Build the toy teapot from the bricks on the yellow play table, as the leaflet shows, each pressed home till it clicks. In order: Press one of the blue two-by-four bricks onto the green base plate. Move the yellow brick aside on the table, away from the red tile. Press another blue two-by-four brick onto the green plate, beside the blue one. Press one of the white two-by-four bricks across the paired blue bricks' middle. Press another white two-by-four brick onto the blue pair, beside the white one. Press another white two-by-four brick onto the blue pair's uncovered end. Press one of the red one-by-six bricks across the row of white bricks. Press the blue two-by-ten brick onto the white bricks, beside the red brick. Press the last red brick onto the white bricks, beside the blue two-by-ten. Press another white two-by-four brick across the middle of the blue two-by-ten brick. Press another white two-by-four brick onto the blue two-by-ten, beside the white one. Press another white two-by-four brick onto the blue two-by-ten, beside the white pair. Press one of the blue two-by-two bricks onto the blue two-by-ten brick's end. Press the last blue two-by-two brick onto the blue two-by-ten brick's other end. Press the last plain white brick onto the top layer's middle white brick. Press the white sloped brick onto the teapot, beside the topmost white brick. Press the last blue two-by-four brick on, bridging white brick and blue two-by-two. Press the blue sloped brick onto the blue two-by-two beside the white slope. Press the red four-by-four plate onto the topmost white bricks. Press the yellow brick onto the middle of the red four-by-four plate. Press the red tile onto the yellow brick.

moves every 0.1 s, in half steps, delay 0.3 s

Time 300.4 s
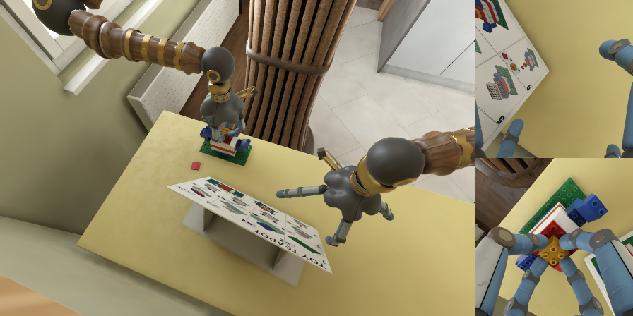C563 R487667359500600500465500406031t500474677i525500677m500525677r474499677e390584393 L562657291500600500521500598160t500592679i645500659m500412679r354500658e663571315

R426482525r499500501e451454576 L433500589t500492500m500512500
R411498529e448456597 L433500587t500492500m500512500
R403506531e453456607 L429498582502498499500t500492500m500512500
R403506531e461454606 L423498575t500492500m500512500
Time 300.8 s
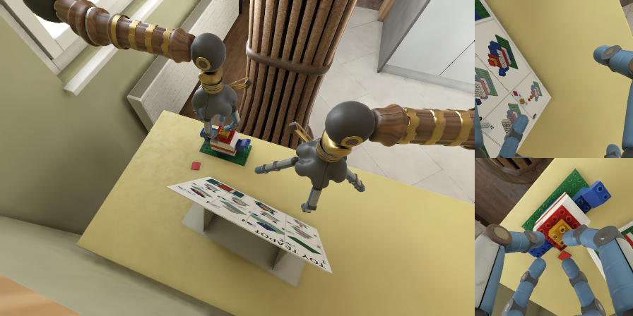C563 R479660361500600500465500406043t500469678i532500679m500531678r469500678e385578398 L547657310500600500519501598137t500583679i645500659m500426679r354500658e652576308

R405508531e467450605 L419500566t500492500m500512500
R405508531e476448600 L413500560501498502500t500489500m500512500
R405508531e483450596 L406500549t500488500m500512500
R405506531e490450590 L402500537t500488500m500512496
